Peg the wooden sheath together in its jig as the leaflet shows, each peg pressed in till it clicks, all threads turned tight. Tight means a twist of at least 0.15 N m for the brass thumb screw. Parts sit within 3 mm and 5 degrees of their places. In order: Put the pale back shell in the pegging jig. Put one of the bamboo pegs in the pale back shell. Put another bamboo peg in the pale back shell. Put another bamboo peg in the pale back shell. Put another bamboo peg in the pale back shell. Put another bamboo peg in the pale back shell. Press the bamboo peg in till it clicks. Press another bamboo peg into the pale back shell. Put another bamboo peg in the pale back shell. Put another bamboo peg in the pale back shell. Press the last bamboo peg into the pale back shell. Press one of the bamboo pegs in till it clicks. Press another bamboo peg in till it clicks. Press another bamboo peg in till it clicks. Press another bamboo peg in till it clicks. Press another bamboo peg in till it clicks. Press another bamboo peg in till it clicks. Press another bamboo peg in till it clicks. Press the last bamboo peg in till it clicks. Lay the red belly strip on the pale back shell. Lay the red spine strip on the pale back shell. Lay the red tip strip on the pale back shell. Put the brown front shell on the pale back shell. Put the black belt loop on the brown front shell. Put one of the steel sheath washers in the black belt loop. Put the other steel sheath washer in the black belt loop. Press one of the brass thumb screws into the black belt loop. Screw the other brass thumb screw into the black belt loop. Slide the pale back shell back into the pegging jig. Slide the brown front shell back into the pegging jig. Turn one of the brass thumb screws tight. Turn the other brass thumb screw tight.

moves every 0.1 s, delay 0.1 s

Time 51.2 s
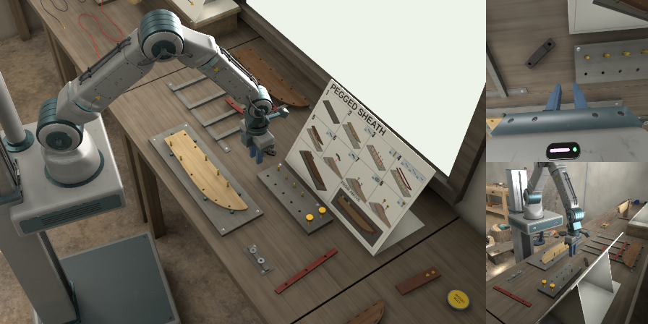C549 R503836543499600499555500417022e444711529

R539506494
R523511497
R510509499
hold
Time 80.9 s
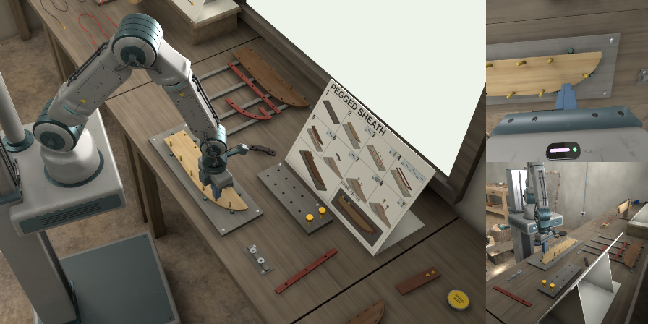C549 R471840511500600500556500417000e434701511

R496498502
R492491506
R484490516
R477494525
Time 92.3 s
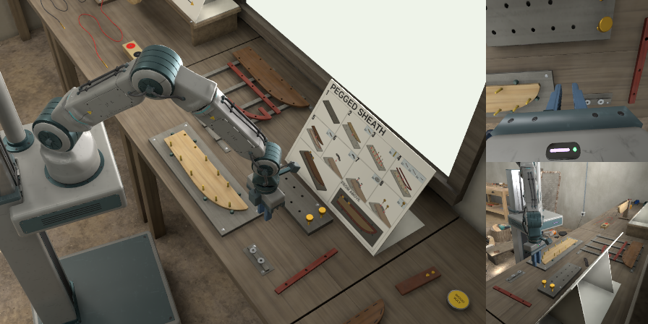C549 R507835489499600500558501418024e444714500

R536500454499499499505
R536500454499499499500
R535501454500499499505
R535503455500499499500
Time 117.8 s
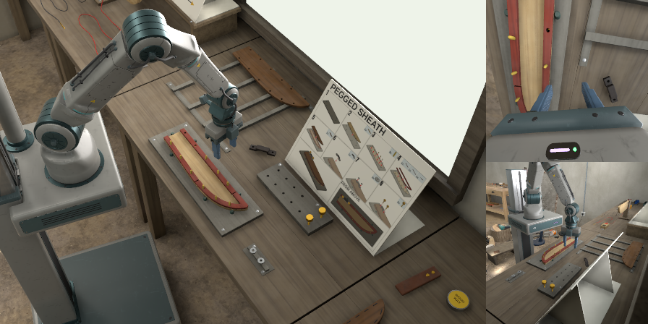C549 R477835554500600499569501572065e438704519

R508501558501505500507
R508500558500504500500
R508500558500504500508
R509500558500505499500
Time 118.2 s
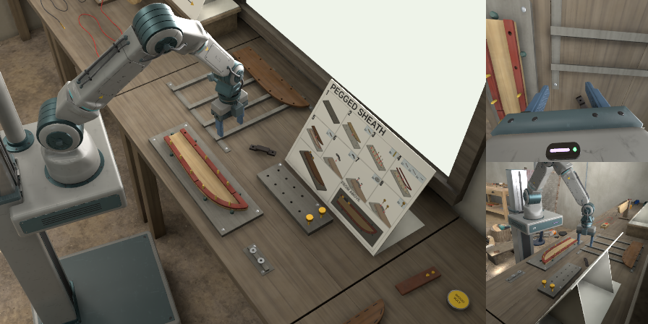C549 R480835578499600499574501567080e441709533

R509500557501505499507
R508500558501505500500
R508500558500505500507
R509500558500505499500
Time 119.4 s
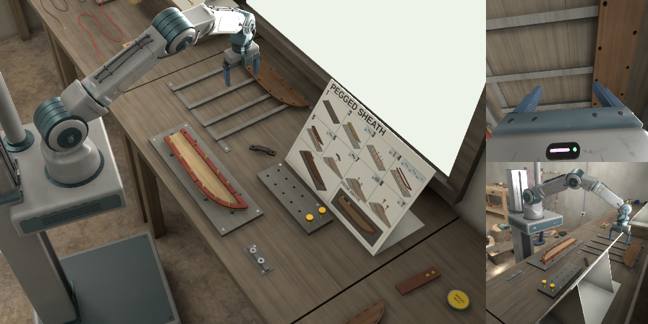C549 R488837636500600499584500554102e444738571

hold
hold
hold
hold
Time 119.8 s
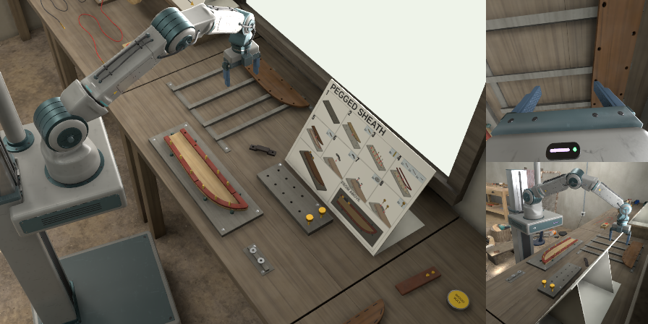C549 R488837636500600500584500554105e444738571

hold
B504500500
B516500500
B533500501
B546500501
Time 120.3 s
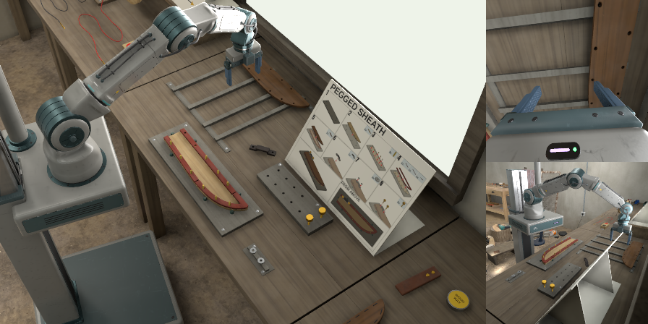C549 R491836638501600500584499554105e446738572

B552500501
B549500501
B539500501
B523500501
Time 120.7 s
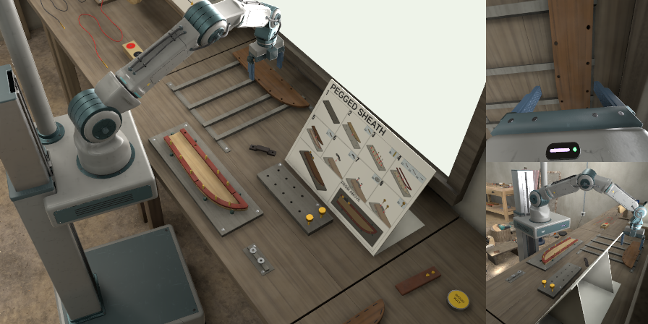C549 R511837645500600500584500554105e464738580

hold
hold
hold
hold
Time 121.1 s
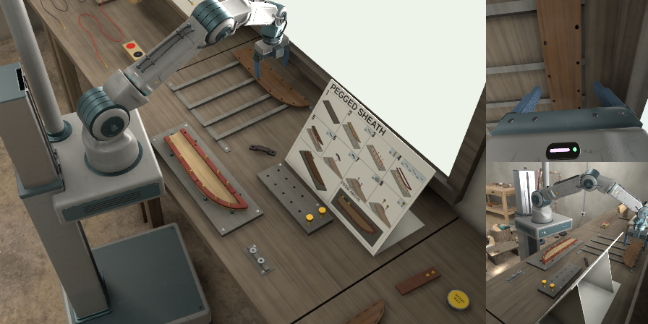C549 R513836647500600500584500555105e469738582

hold
hold
R497511499
R495521498
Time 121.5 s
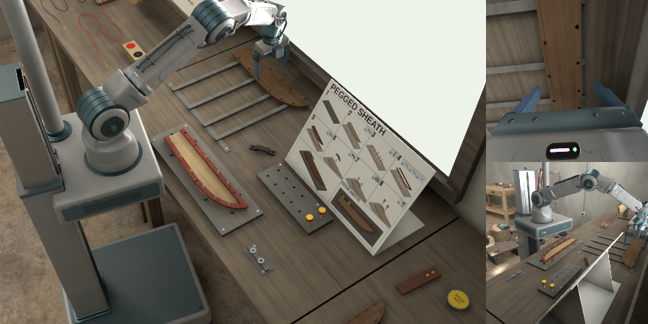C549 R514837647501600500584500555105e469738582

R495525498500501501500
R498520499
R499513500500500500500
R500505500
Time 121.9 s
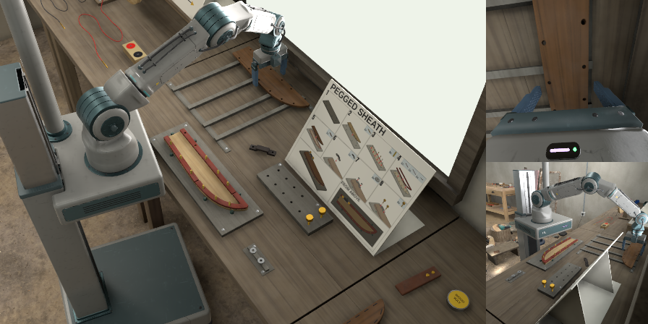C549 R512846646500600500584500554105e470742583

hold
hold
R500500500500500500460
R500500500500500500460
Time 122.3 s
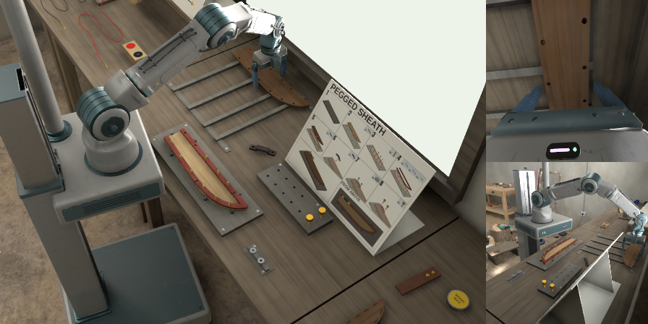C549 R512847646500600500584500554105e470743583

R499500501500500500460
R500500500500500500490
R500493500500500500490
R500481500500500500490
R496470493
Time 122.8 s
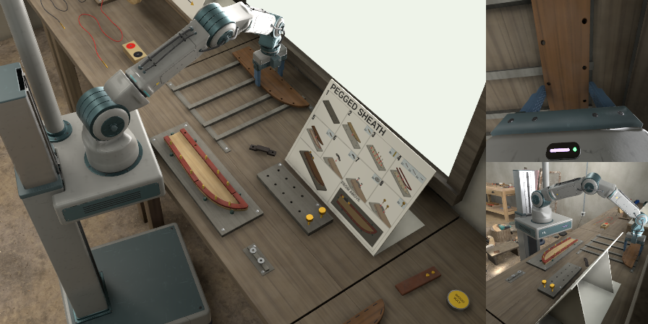C549 R512846646500600500584500554084e470742583

R490467480
R485475465
R480487455
R477496451
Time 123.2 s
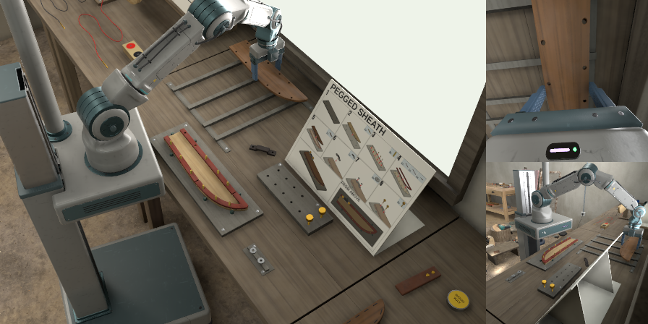C549 R509835639500600500584500554084e468729576

R476499450
R477499450
R477499449
R477499449
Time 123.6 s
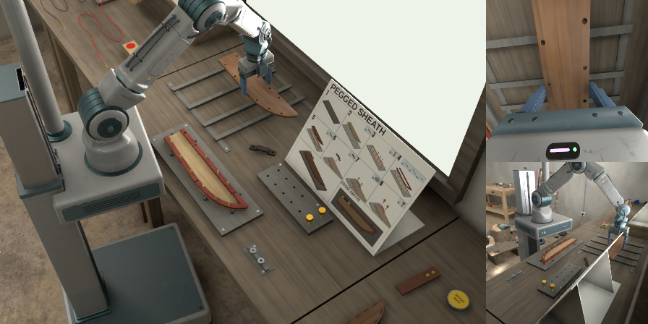C549 R499834619500600500584500554084e464714564

R478499449
R481500448500499501500
R484500447
R487499446
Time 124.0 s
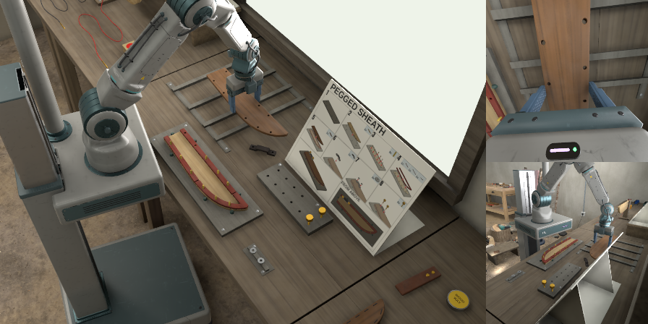C549 R490834597500600500584500555084e460705553

R489499446
R492499445
R495499445
R497499445
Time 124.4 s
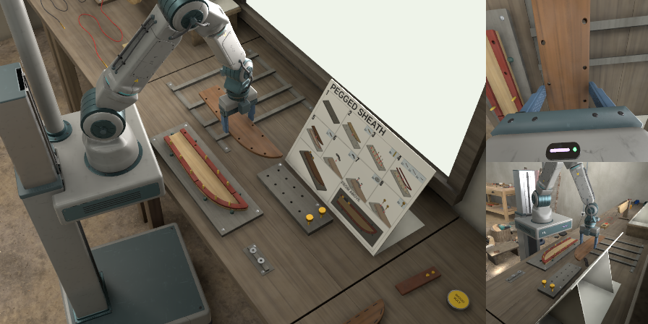C549 R486834575500600501584500555084e456699541

R498500446
R498501454
R499502467
R500502481
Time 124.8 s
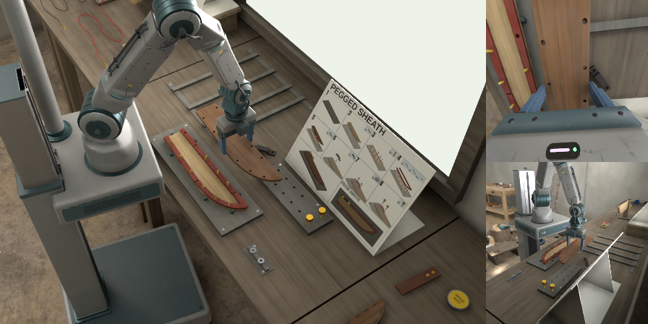C549 R485834553499600501584500555084e454696529

R500501493499499500500
hold
hold
hold
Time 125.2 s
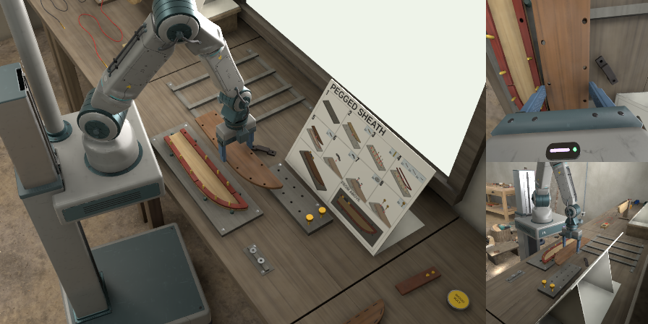C549 R485834548499600500583501556084e454696527

R500499499 B496500501
B483500500
B467500500
B455500500
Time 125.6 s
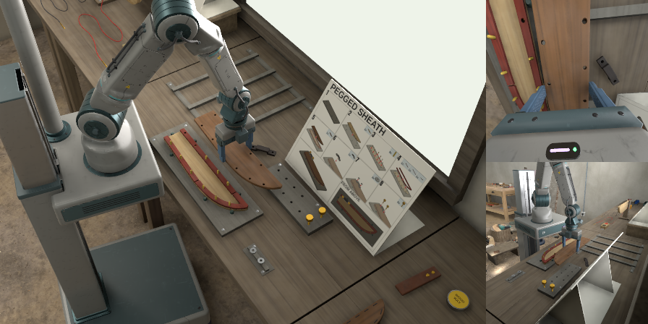C549 R483835548499600500583501556084e452696526

B453500500
R500500500 B459500500
B473500499
hold
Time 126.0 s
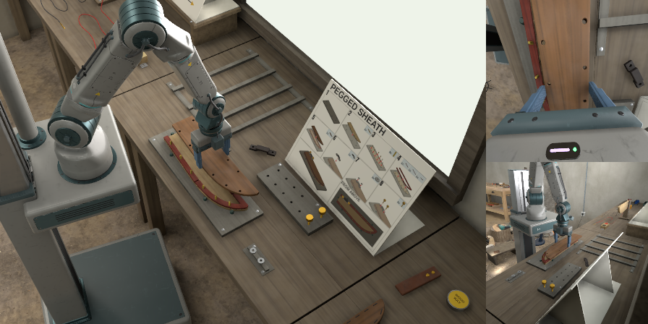C549 R466834541500600500583500556084e435696519

hold
hold
hold
hold
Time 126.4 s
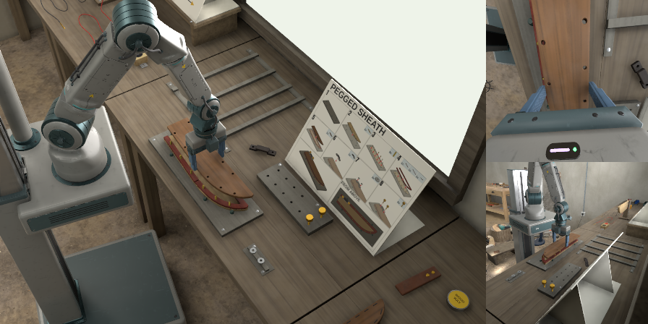C549 R464834540499600500583501556084e432696518

hold
R496504497
R492508495
R491508495
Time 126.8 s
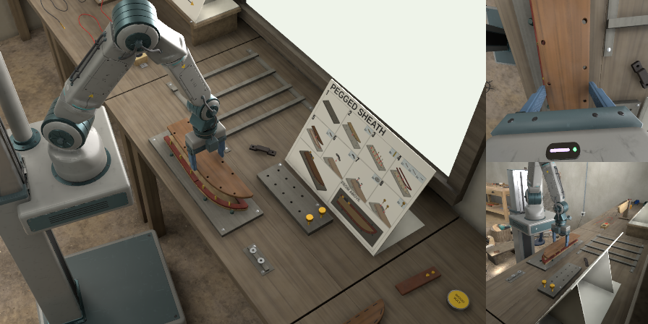C549 R463835539499600500583501556084e433696518

R493506496
R495504497
R499503499
R500503500
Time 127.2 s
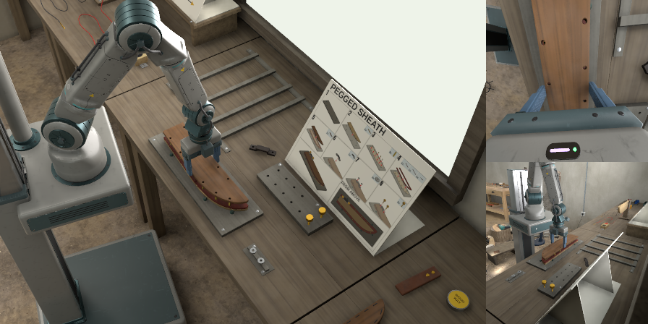C549 R460838537499600500583501556084e434697519

R500503500
R500503500
R500504500
hold
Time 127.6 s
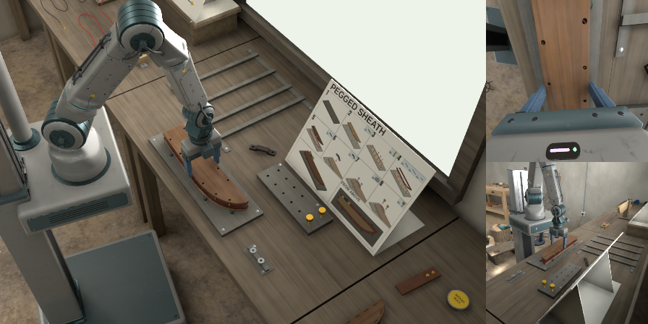C549 R460839537499600500583501556084e435698520

hold
hold
R500502500
R500504500
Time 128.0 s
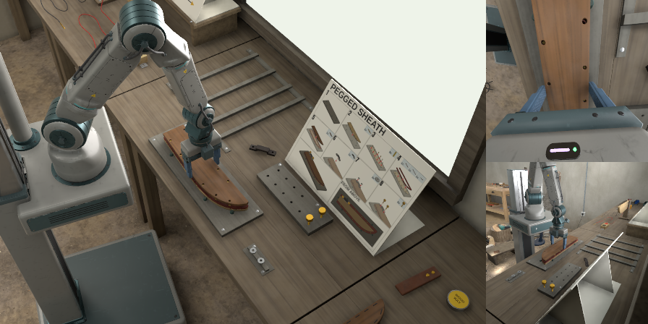C549 R460840537499600500583501556084e436698520

R500505500
R500504500
hold
hold
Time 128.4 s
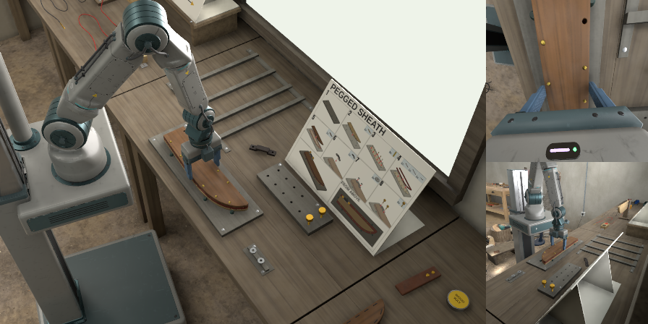C549 R460842537499600500583501556084e437700522

R500500500
hold
hold
R500500500500500500512
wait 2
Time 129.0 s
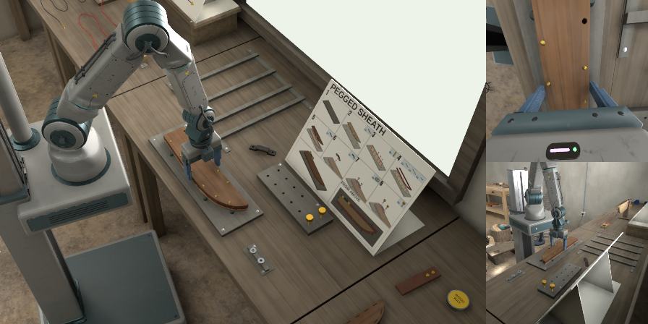C549 R460842537499600500583501556096e437700522

hold
R501494500
R502484501
R510480506500497499489
R524485515500490499500
